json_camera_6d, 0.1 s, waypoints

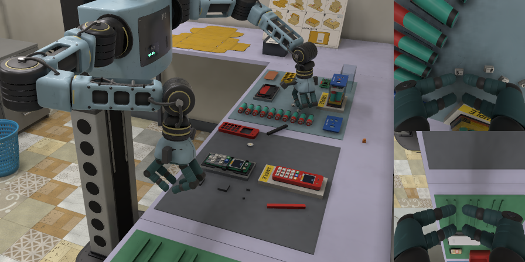R -51 134 937, -6 93 37, 92 19 -34, 7, tips 19 -12 110, 19 12 109, -19 12 109, -19 -12 109. L 404 -83 1587, 12 87 49, -15 -47 87, 9, tips 19 12 110, 19 -13 110, -19 -12 109, -19 12 109. Base. Camera 1492, 0 -88 -48
{"right": {"position": [-0.051, 0.134, 0.937], "rotation": [0.383, -0.325, 0.865, 0.922, 0.191, -0.337], "gripper": 0.007, "thumb": [0.019, -0.012, 0.110], "index": [0.019, 0.012, 0.109], "middle": [-0.019, 0.012, 0.109], "ring": [-0.019, -0.012, 0.109]}, "left": {"position": [0.404, -0.083, 1.587], "rotation": [-0.982, 0.176, -0.075, -0.150, -0.469, 0.870], "gripper": 0.009, "thumb": [0.019, 0.012, 0.110], "index": [0.019, -0.013, 0.110], "middle": [-0.019, -0.012, 0.109], "ring": [-0.019, 0.012, 0.109]}, "base": [0.000, 0.000, 0.000]}

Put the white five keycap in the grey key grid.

{"right": {"position": [-0.051, 0.134, 0.937], "rotation": [0.375, -0.325, 0.868, 0.926, 0.185, -0.330], "gripper": 0.008, "thumb": [0.019, -0.013, 0.109], "index": [0.019, 0.012, 0.109], "middle": [-0.019, 0.011, 0.108], "ring": [-0.019, -0.012, 0.109]}, "left": {"position": [0.403, -0.077, 1.592], "rotation": [-0.982, 0.177, -0.064, -0.142, -0.470, 0.871], "gripper": 0.009, "thumb": [0.019, 0.012, 0.109], "index": [0.019, -0.014, 0.110], "middle": [-0.019, -0.012, 0.109], "ring": [-0.019, 0.012, 0.109]}, "base": [0.000, 0.000, 0.000]}
